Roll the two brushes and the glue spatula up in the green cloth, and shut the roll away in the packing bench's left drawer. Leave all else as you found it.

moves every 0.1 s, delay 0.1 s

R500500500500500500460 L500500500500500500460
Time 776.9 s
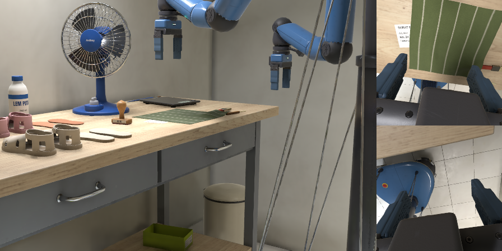C510 R590548730500600500557500582094e622509659 L483519685500600500557500582094e526484622

R491501498500492500460 L504497497505508504460
R478503495500480500460 L510493492512521511460
R468505492500471500500 L515491488515530514500
R459506490500463500500 L518489483510535514500
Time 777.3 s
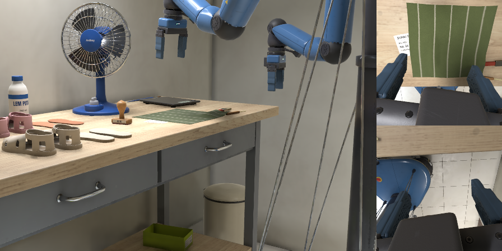C510 R582550728501600500533500595084e621509661 L487516682489598516577498564085e534493613

R451507489500457501460 L520488481504537514460
R448508489500455501461 L521489481501538514460
R448509490500454501500 L522489481500538514500
R448508490499454500500 L522488481499538515500
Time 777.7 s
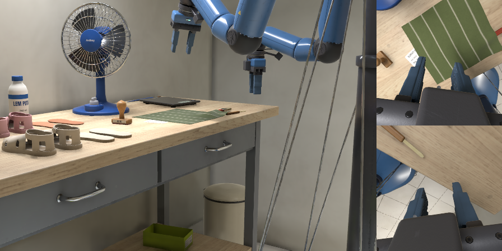C510 R559553723500600500465500594030e615508667 L497511674481594530598516511030e543501601

R449508489500455500500 L522488480498538516500
R454507490500461501500 L522488480498537517500
R462505491500470501500 L523488480497537517500
R479502495500484501500 L523488480496536518500
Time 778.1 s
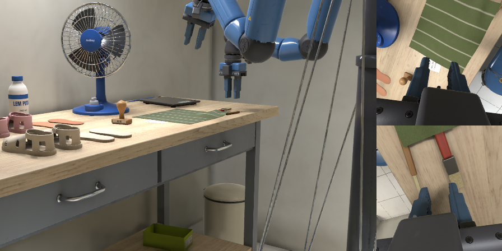C510 R539557719501600500419500559030e604506673 L506505665477589539581540457030e550506590

R494500499 L522489480497535518500
L522489481497532517500
L520489483497525514500
L512494490498514507500
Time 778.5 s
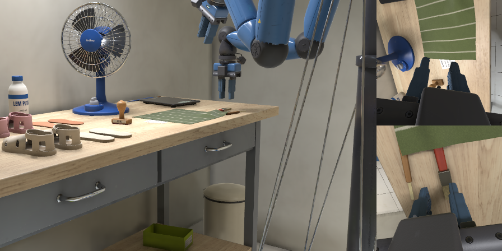C510 R538557719500600500417500555030e603505673 L516500656475585546540553425030e557508580

hold
hold
L499500501
R498502499500499500503
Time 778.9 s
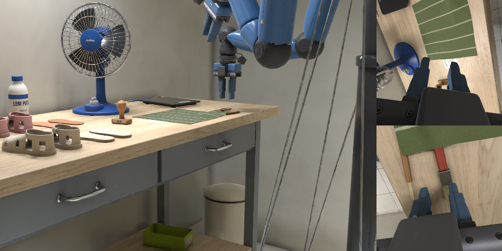C510 R537557719500600500417500556030e603505673 L517500656476585547537553423030e557508579

R491509492500497500500
R485516487500496500500
R486521488500496500500
R489522491
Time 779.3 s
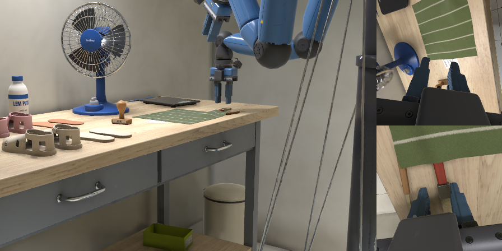C510 R533562715500600500414500552033e601505673 L517500656476585547537553423030e557508579

R494519496500499500500
R498514499
R501507500
R501502499500500501468
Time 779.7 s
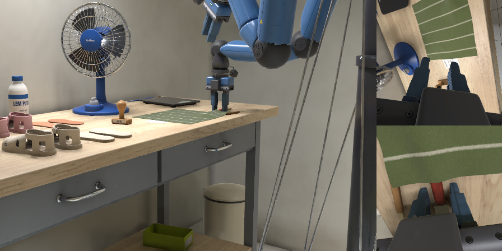C510 R531569713500600500413500550033e599504673 L517500656476585547537553423030e557508579

hold
hold
R499502501500500500500
R499502501
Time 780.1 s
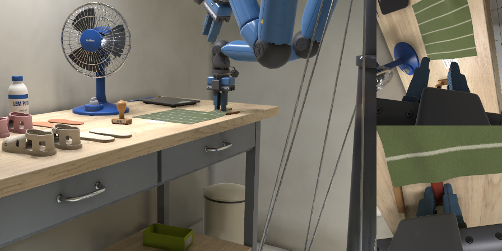C510 R531569713500600500413500550015e600505673 L517500656476585547537553423030e557508579

hold
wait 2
R505501510
R510501520
R513500525
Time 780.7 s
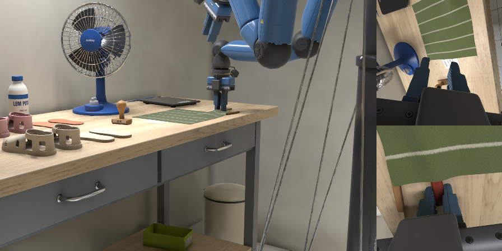C510 R533569716500600500413500550015e600505674 L517500655476585547537553423030e557508579

R515499526
R516498526
R514495524
R508483513
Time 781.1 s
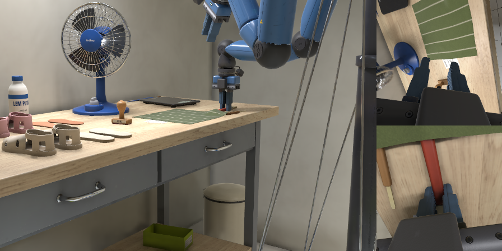C510 R539569727500600500414500550015e601504677 L517500656476585547537553423030e557508580

R500470500
R491468484500501500500
R484474472
R480486464500501499500
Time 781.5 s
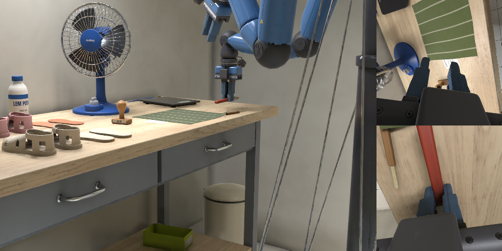C510 R538557725500600500414500551015e601504675 L517500656476585547537553423030e557508580

R477496460
R476501459499501500500
R476502459499502501500
R476502458
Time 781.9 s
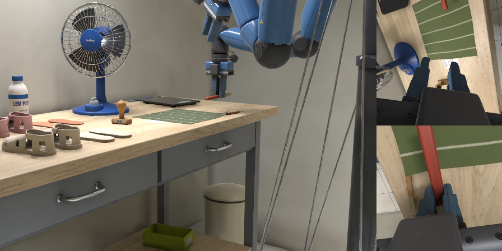C510 R527555707501600500415500552015e598504671 L517500656476585547537553423030e557508579

R476502458500501500500
R476501459500501500500
R477501459
R479502463499501501500
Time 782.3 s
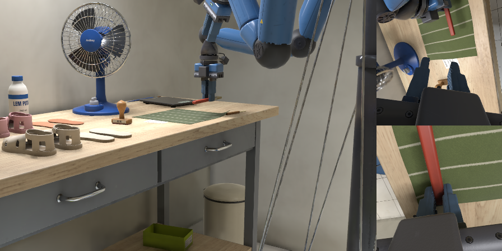C510 R517556688500600500416500554015e593503667 L517500656476585547537553423030e557508580

R483501470
R491500483500501500500
R497500495
hold
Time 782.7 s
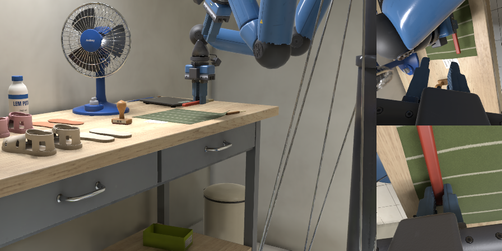C510 R511557678500600500417500555015e589502665 L517500656476585547537553423030e557508579

hold
hold
hold
R502507503
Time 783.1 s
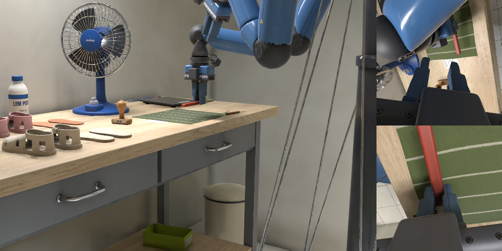C510 R511557678500600500417500555015e589502665 L517500656476585547537553423030e557508579

R504515505
R504517505
R503516504
R502514503
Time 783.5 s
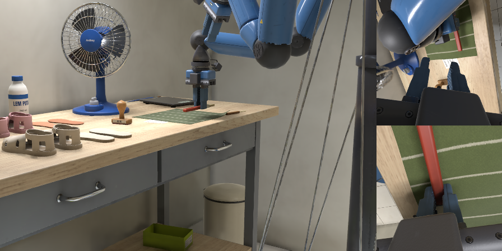C510 R512563680500600500416500555015e591503665 L517500656476585547537553423030e557508579

R501511501
R500509500
R501507500500500500510
R500504500500500500506
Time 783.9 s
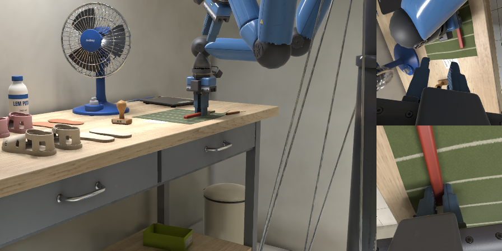C510 R512568680500600500417500555015e591503665 L517500656476585547537553423030e557508579

hold
hold
hold
hold
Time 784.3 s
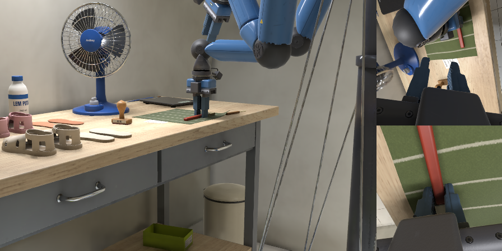C510 R512569680500600500417500555021e591503665 L517500656476585547537553423030e557508579

R501496500500500500507
R502482502
R506468505500501500500
R518469514500503500500
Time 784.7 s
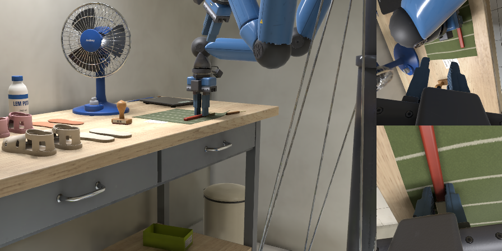C510 R513565681500600500417500555021e591503665 L517500656476585547537553423030e557508579

R531478524499504500500
R539490531499505500500
R542500534500505500500
R543504534501505499500
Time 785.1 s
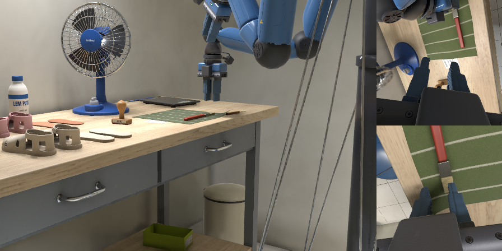C510 R527555692499600499420500561028e604506666 L517500656476585547537553423030e557508579

R541504533501505499500
R538504531500504499500
R532503526500503500500
R519501515
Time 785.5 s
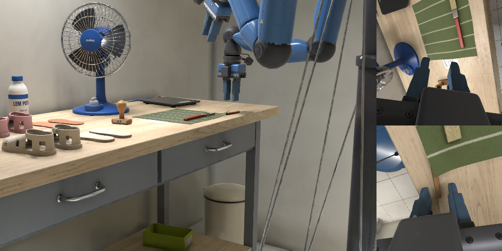C510 R544557706500600499425500566028e613508665 L517500656476585547537553423030e557508579

hold
hold
hold
hold
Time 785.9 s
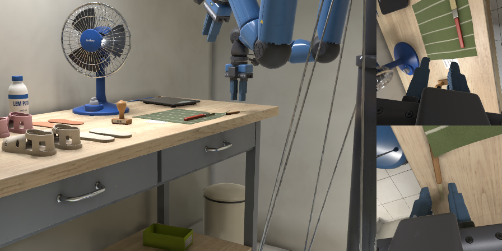C510 R547557708499600500425500566028e614508665 L517500656476585547537553423030e557508579

R496509496500501499500
R493519492500502499500
R494521492500502500500
R496519495
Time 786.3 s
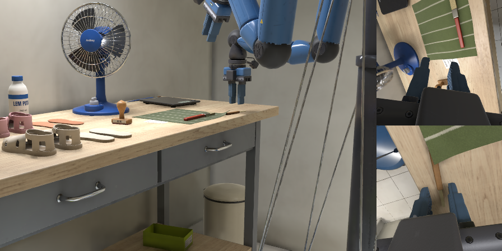C510 R545563706501600500426501568028e613508665 L517500656476585547537553423030e557508579

R498516497
R499512499
R500507500
hold
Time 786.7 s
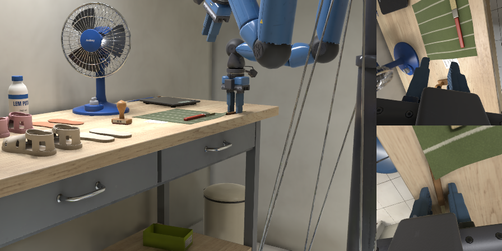C510 R544569705500600500427501568028e613508665 L517500656476585547537553423030e557508579

hold
R500500500500501500472
hold
hold
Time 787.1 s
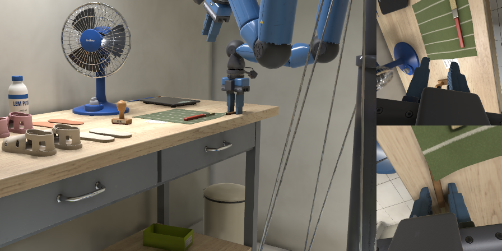C510 R544569705500600500427500569028e613508665 L517500656476585547537553423030e557508579

hold
hold
hold
hold
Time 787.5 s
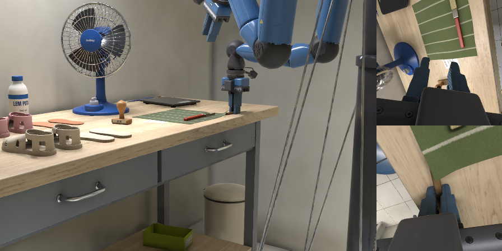C510 R544569705500600500427500569010e613508665 L517500656476585547537553423030e557508579

hold
R505499505
R509498509
R510497512
R510494512
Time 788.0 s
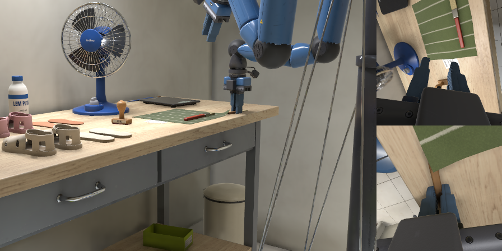C510 R547569709500600500427500569010e614508665 L517500656476585547537553423030e557508579

R504480506500499500500
R495467498
R479469488501497500500
R464479480500496500500
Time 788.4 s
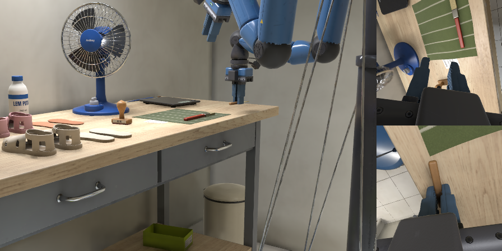C510 R545557708500600500426500567010e612508666 L517500656476585547537553423030e557508579

R456490476500496500500
R454499475500495500500
R453502474499495500500
R453502474499496500500
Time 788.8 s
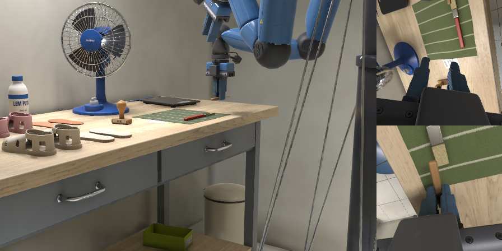C510 R525556697501600500421501561010e598505669 L517500656476585547537553423030e557508579

R453502474500496501500
R454502474500495501500
R458501476500496501500
R465501480500497501500
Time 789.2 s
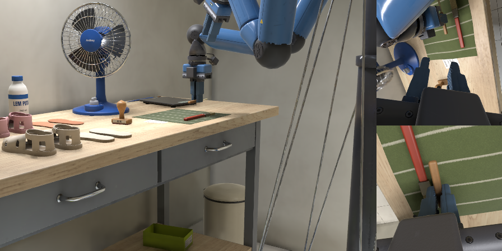C510 R504556686501600500417500556010e582499668 L517500656476585547537553423030e557508580

R480501489
R494500497
hold
hold
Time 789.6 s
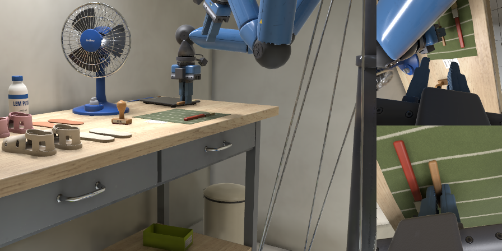C510 R499557683500600500417500555010e578496668 L517500656476585547537553423030e557508579

hold
R501507502
R502515504
R503518504
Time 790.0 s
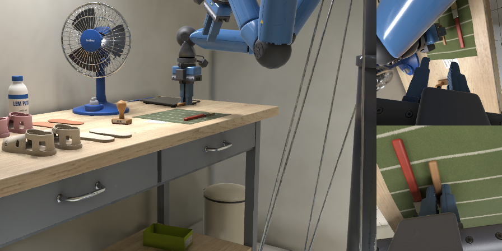C510 R500560684500600500417500555010e578496668 L517500656476585547537553423030e557508579

R502517502
R501514501
R501510501500500500500
R501508500
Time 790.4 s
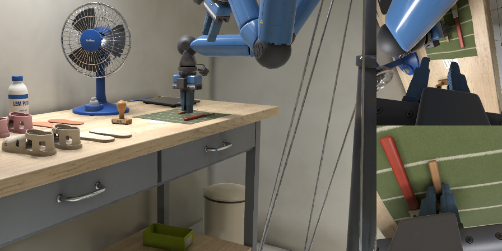C510 R500567685500600500417500555010e578496669 L517500656476585547537553423030e557508579

R500507500500500500510
R500504500500500500506
hold
hold
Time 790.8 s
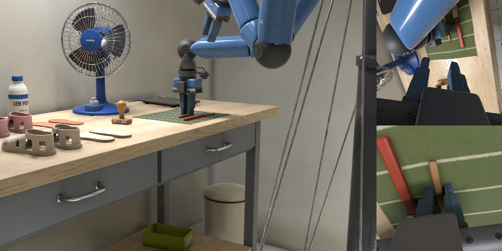C510 R500569685500600500417500555020e577496669 L517500656476585547537553423030e557508579

hold
hold
R500497500500500500510
R500482501
